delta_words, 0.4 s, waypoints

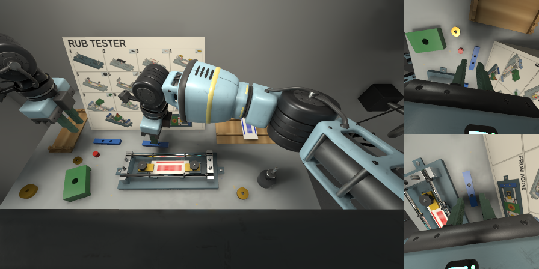R -148 454 305, -19 98 2, 10 0 99, 33. L -368 390 300, 0 100 0, 2 0 100, 22. Base. Head 0 56. Camera 516, 0 83 56, 100 0 0

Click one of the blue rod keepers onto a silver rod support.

R left 11 down 9 near 1 tipleft 1 L left 11 down 5 away 5 tipleft 1 B500500500 E500500
